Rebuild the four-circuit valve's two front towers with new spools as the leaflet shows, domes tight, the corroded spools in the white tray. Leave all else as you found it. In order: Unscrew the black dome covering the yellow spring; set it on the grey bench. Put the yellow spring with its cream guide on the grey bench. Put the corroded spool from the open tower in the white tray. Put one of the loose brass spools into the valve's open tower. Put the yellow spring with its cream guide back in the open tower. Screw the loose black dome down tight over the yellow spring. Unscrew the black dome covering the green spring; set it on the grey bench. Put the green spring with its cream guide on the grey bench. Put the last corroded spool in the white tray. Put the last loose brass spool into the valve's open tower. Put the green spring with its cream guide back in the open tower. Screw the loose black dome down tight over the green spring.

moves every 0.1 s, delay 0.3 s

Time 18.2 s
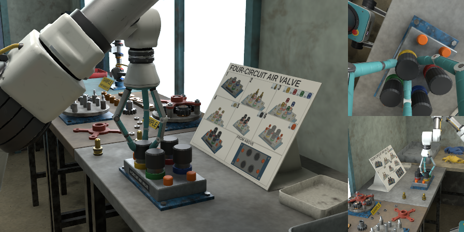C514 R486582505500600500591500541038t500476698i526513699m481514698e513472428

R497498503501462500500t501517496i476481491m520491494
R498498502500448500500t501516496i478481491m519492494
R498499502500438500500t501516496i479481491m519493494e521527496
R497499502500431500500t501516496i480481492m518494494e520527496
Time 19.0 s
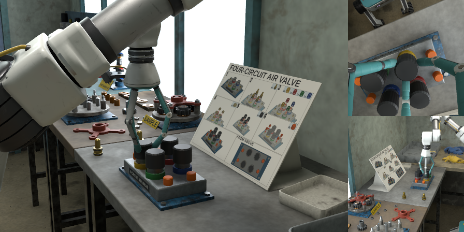C514 R486582506501600500523500597039t500475699i523515699m478512699e521482427

hold
hold
hold
hold
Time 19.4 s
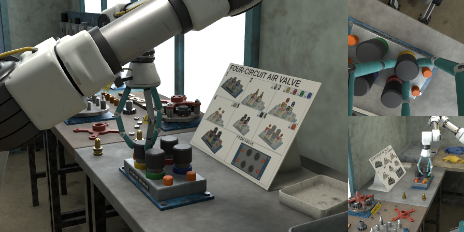C514 R486582506500600500455500589039t500475699i523514699m478512699e525489427

Rt501515496i481481492m516496495
R496499500500488500500
R496499500500466500500e506510497
R496498500500447500500e509517498
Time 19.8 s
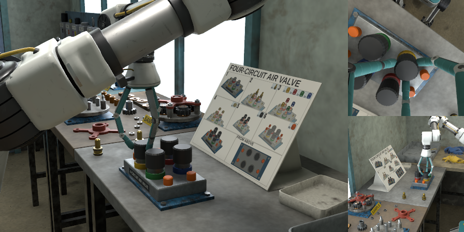C514 R486582506500600500451500587039t500475699i523514699m478512699e525489427

R497498500499436500500e510521500
R497498499499432500500e511522500
R497499499499431500500
R497498499500431501500e509521498
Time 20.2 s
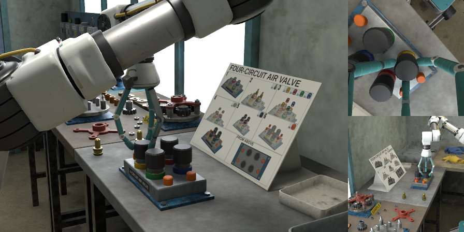C514 R486582507501600500421500562039t500474699i524514699m478512699e527493427

R497498499500431500500
R498498499499430500500t501515496i482481492m515497496
R498498499499430500500e507520501
R499498499499430500500
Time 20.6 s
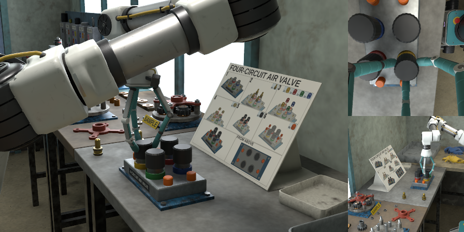C514 R486582507500600500401500487039t500474699i524514699m479512698e530500427

R499498499500431500500
R499498499500431500500e506520500
R499498499500431500500
R499498500500430499500e504516501
